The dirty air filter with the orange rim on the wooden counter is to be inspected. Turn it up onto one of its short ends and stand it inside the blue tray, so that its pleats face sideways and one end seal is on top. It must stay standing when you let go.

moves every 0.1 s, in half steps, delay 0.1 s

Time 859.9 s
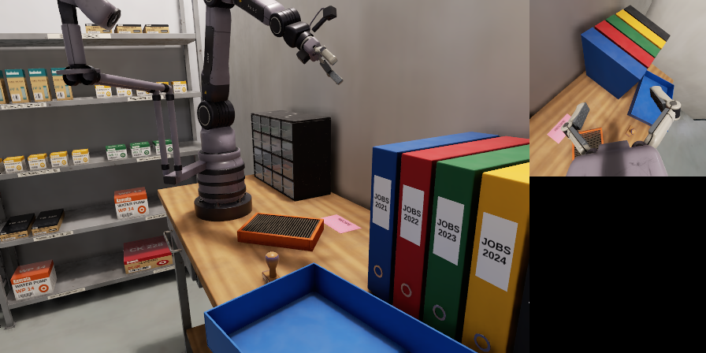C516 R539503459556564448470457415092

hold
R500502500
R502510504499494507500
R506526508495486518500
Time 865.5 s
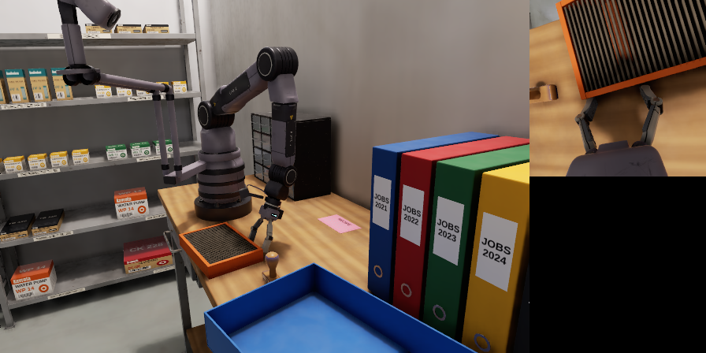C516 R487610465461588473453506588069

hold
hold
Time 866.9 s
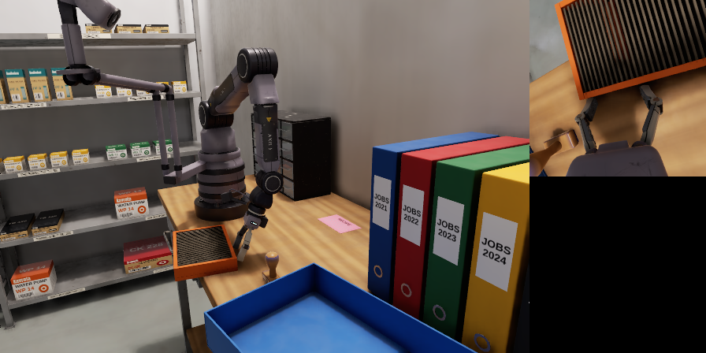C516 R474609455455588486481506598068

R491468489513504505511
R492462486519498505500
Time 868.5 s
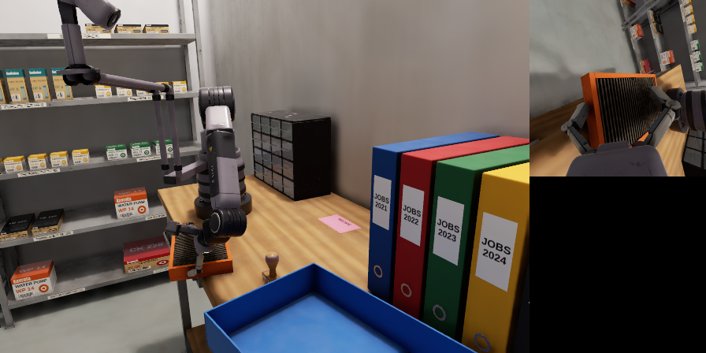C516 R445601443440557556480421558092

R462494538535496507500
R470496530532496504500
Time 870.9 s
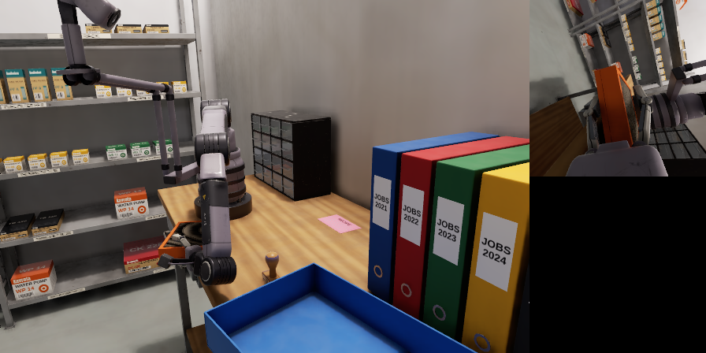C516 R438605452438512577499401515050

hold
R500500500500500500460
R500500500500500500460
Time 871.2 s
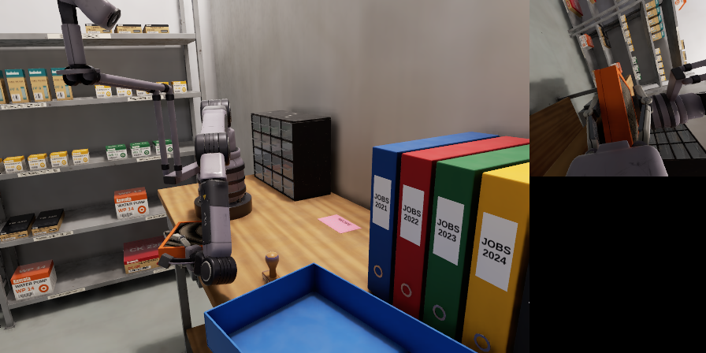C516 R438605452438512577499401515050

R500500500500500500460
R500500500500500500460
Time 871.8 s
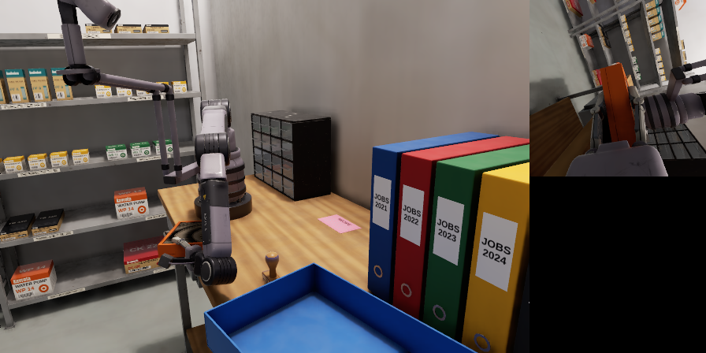C516 R438605452438512577499401515033

R501496502498500501500
R503492501496500502500
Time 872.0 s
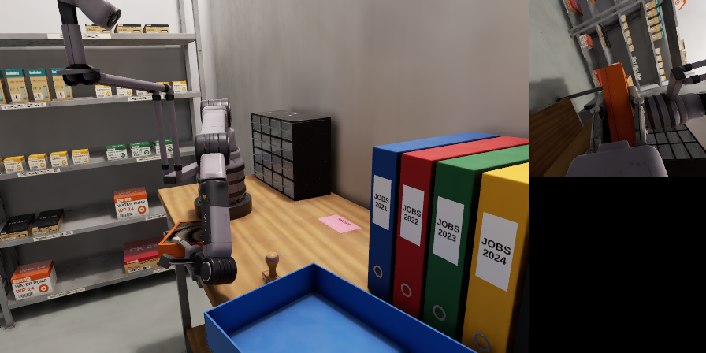C516 R438605452438512577499401515033

R509482501494498501500
R520468500488496498500
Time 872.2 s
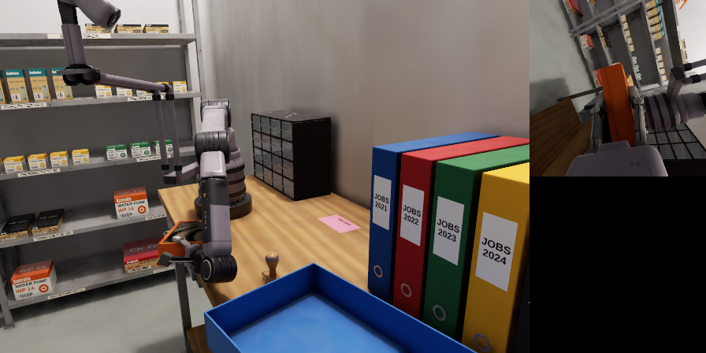C516 R438604453438513577499401517033

R536454498484490498500
R552444495481484497500
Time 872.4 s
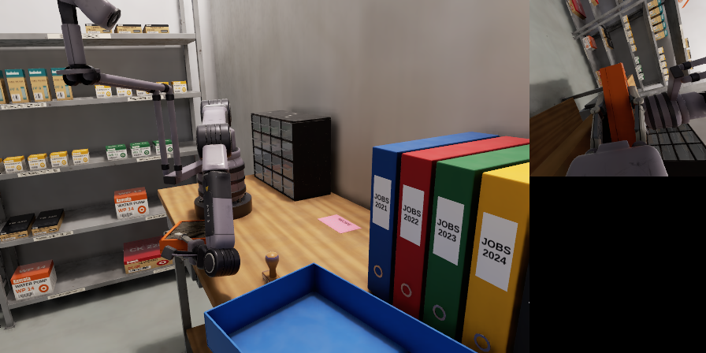C516 R441600453436518575499403523033

R563440495479482496500
R563444495481482495500
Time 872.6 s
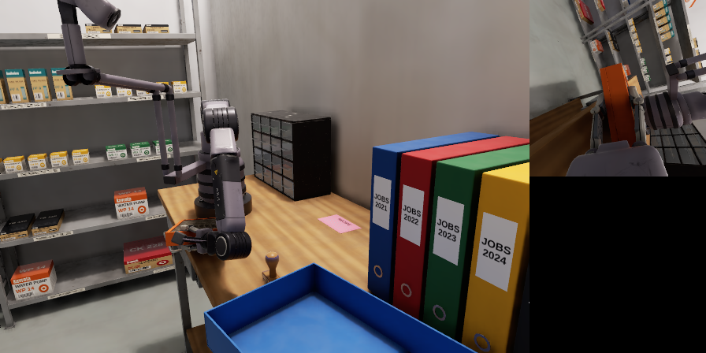C516 R446595452432523570497404528033

R550456496486484497500
R534472498491490499500
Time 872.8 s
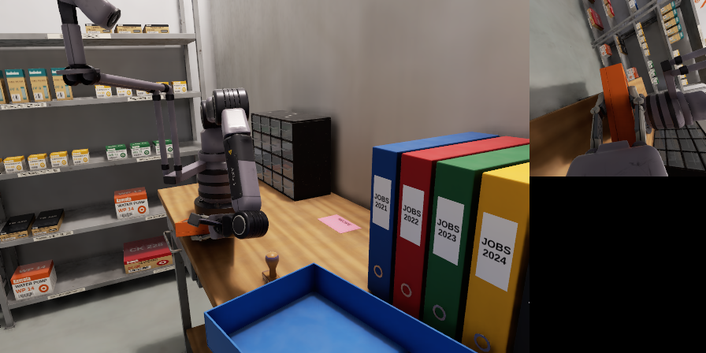C516 R454588452427531561492407537033

R519484498496494500500
R508492499
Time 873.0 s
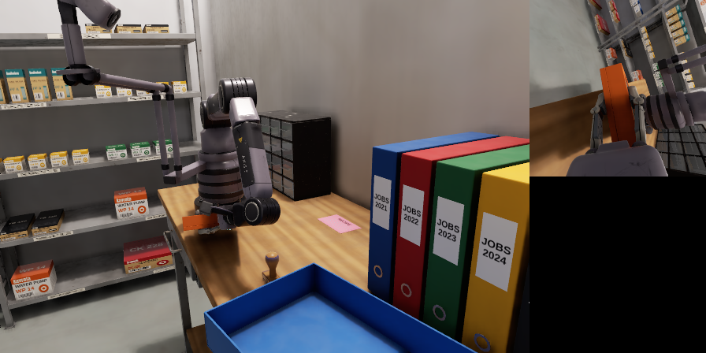C516 R457585452425533557490409540033

hold
hold
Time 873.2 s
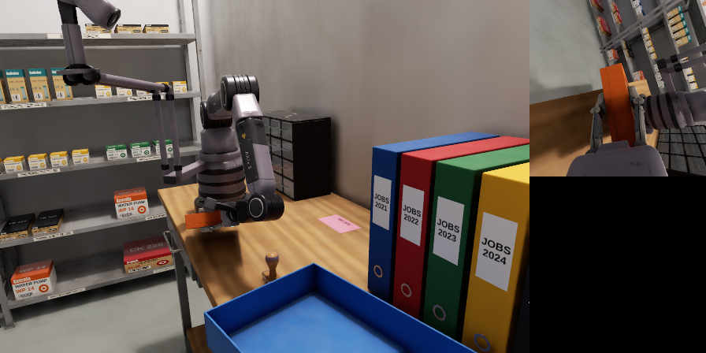C516 R458585451425533557490409540033

R503492492501498497500
R508484483498494494500
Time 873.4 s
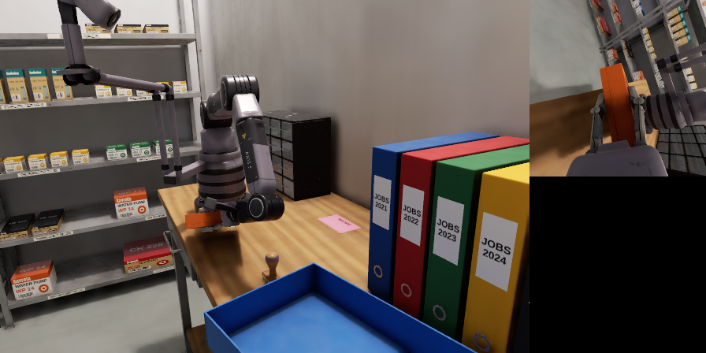C516 R458585451425533557490409540033

R515470470493488490500
R522458456489484485500
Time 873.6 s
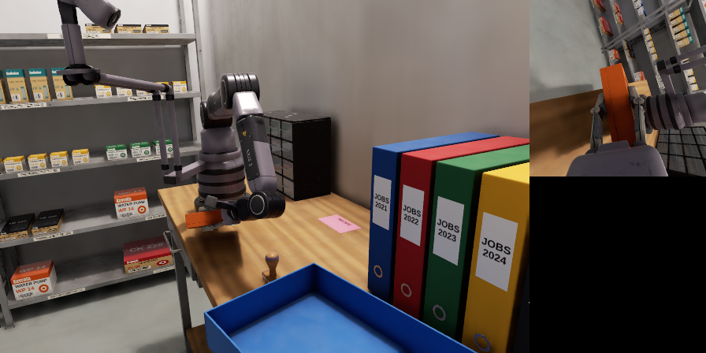C516 R459582449424536554486410541033

R531448445487480480500
R535440439486476478500
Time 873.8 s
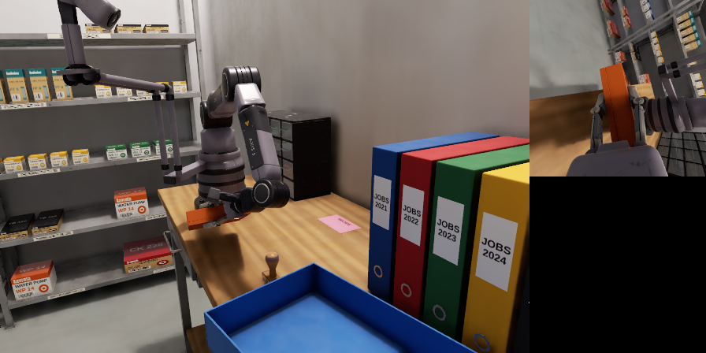C516 R461579445423542549480412544033

R538436436483474477500
R539436438482474479500
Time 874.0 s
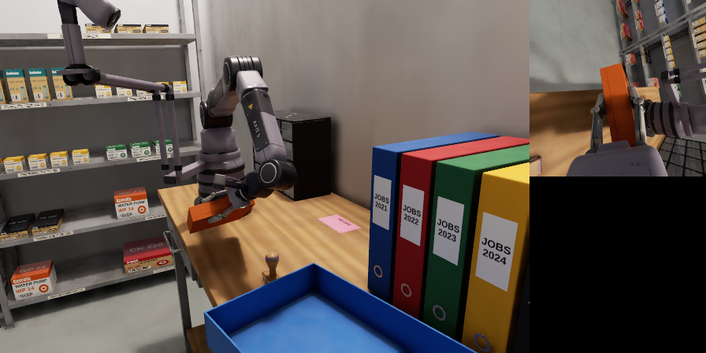C516 R465572438423551539469417546033

R539438440482474479500
R541440439482474479500
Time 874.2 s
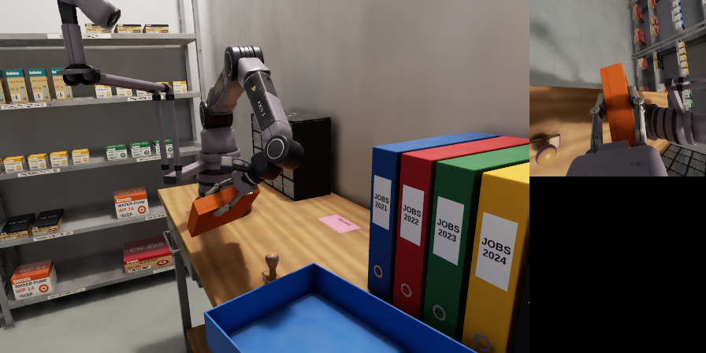C516 R469566432425560528457423548033

R543440438482474479500
R543442438482474479500
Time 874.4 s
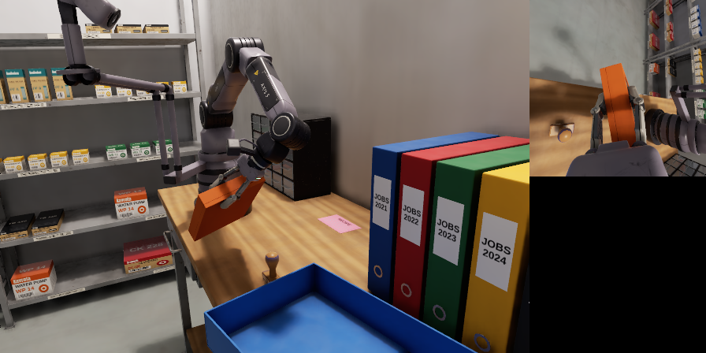C516 R473559425428567516447431549033

R546444439482474479500
R546446439481474480500
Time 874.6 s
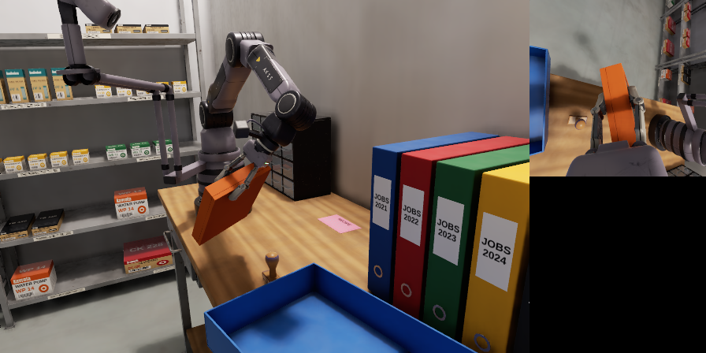C516 R478553418432574504437439547033

R546450439479476481500
R547452438479476481500
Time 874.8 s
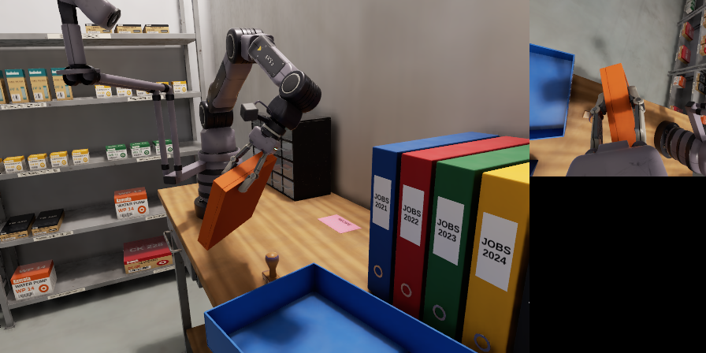C516 R484546410440579489426450544033

R549458437481476480500
R549464436480476478500
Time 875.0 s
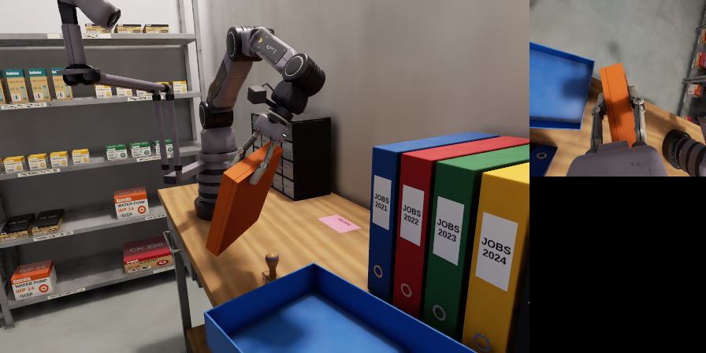C516 R488542405446582481420457542033

R549472436478476479500
R549478437478476479500
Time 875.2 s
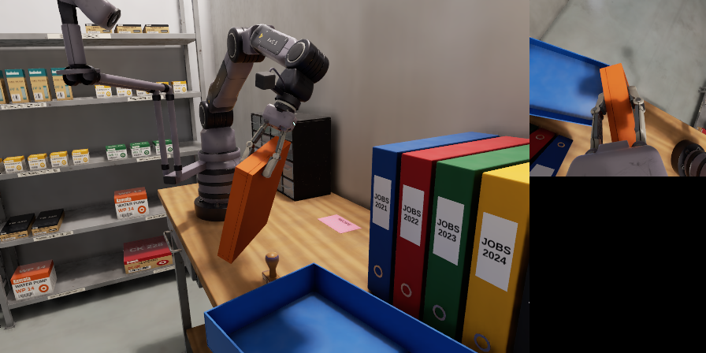C516 R494538398455584470413467538033

R551490437480476478500
R549502437481476480500
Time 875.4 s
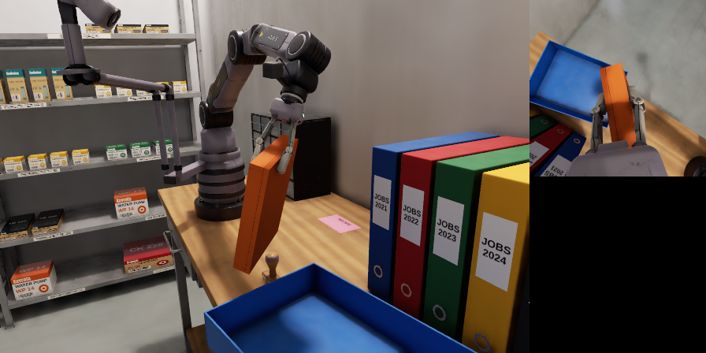C516 R500535391465584459408477532033

R546516439481474480500
R543534442483472481500
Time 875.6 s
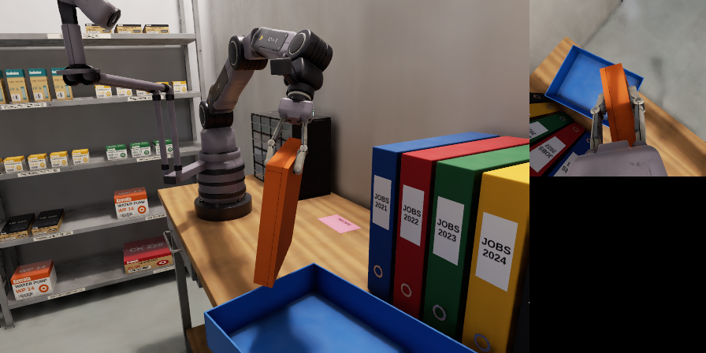C516 R506536382478582448403489523033

R538556451487470486500
R531572461491470489500
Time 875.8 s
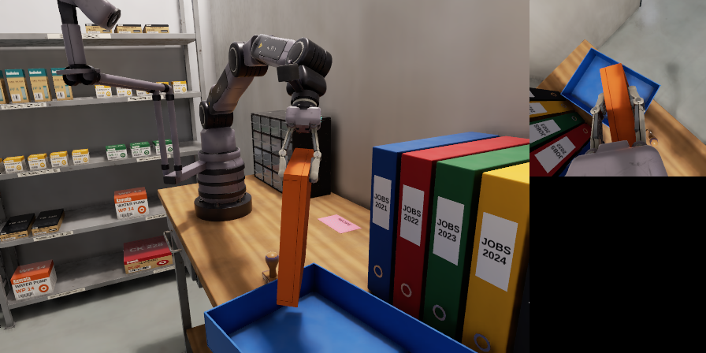C516 R510539377487581442401495515033

R519578472495472493500
R508576483497478497500
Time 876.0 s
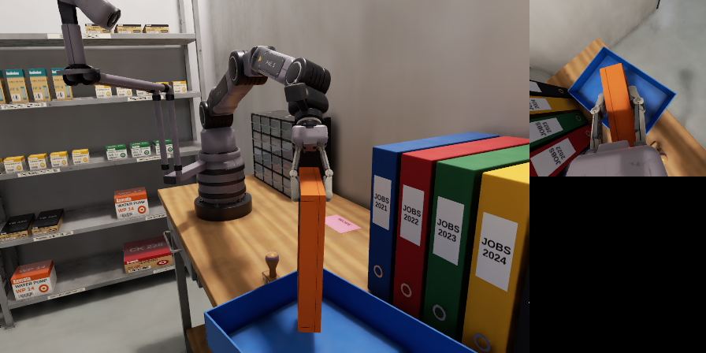C516 R514546373497579438400500504033

R504558494499486498500
R502542499500492500500
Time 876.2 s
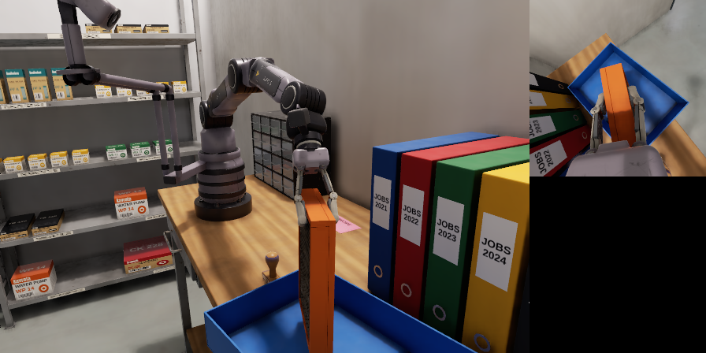C516 R515554371504578437400501495033

R498528501
R499520503
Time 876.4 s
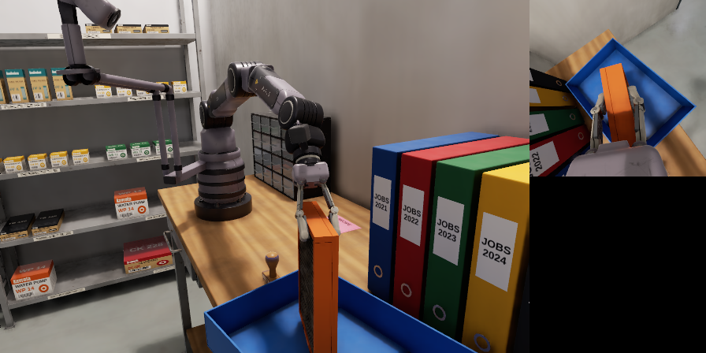C516 R515559371506577437400501492033

R501512502
R500506500
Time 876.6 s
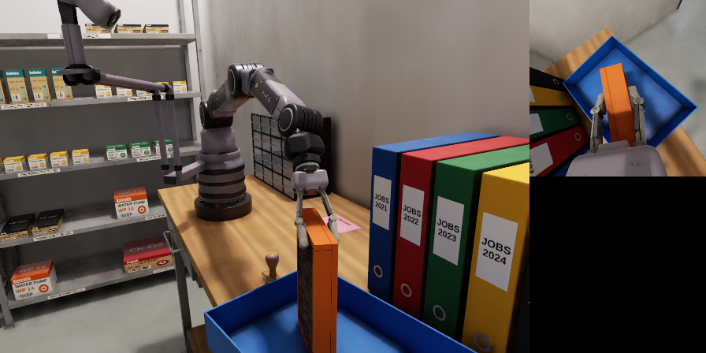C516 R515561371506577437400501492033

R500502500
hold
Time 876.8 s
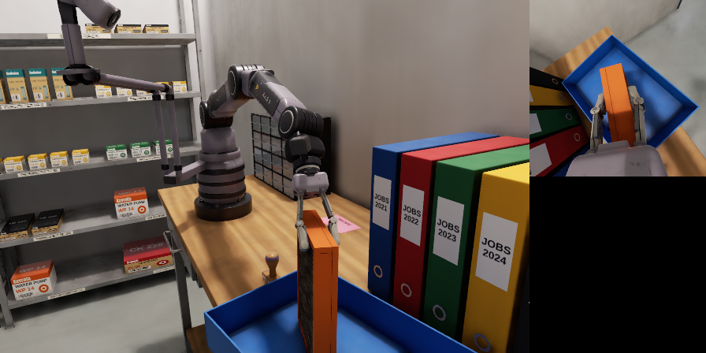C516 R515562371506577437400501492033

hold
R500502500500500500523
hold
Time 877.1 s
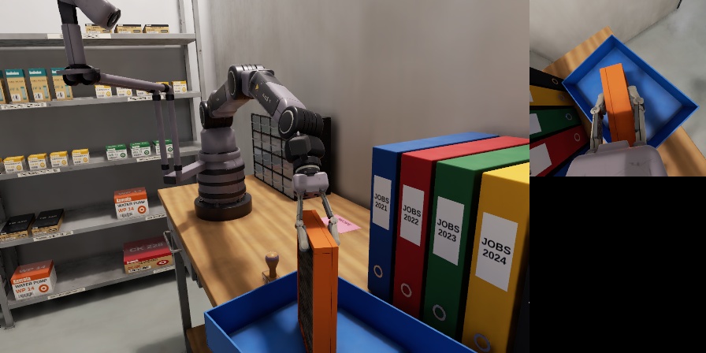C516 R515562371506577437400501492033

hold
hold
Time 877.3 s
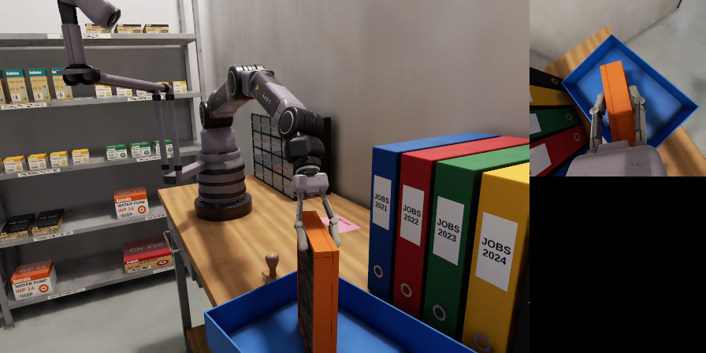C516 R515562371506578437400501492038

hold
hold
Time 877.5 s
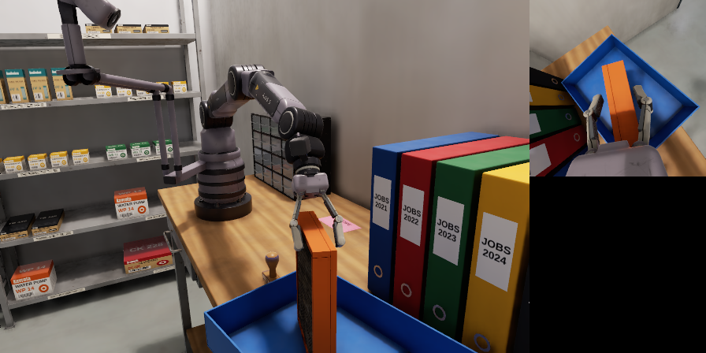C516 R515562371506578437400501492054

R499494503500500500507
R500484504
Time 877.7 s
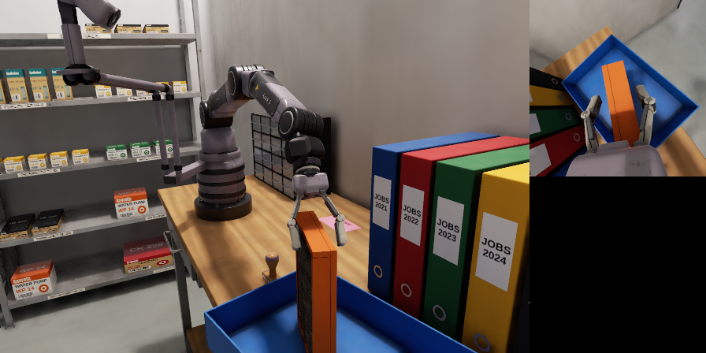C516 R515562371506578437400501492056

R499464509500500500523
R501442517
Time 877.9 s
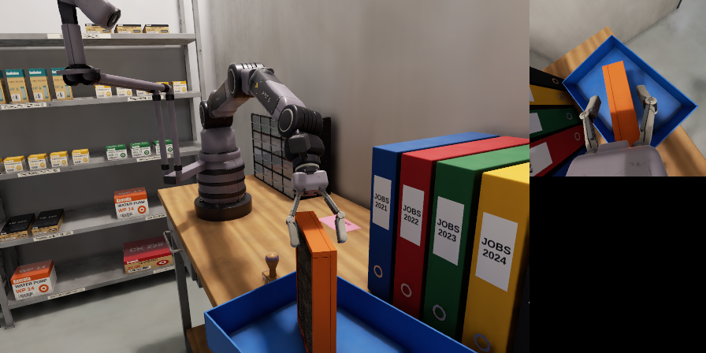C516 R515561371506577437400501492062

R500424524500500500522
R497416529
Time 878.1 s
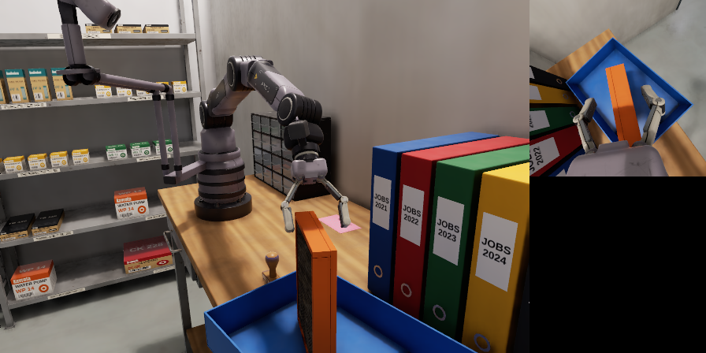C516 R515553374506577437400501492080

R497424528500500500508
R497444523
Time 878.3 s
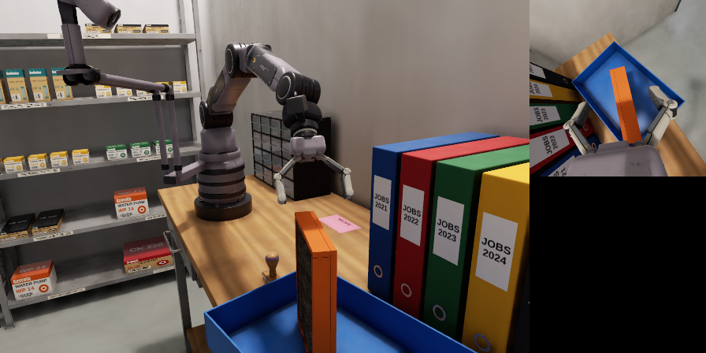C516 R514543377506577437400501492091

R498466516
hold
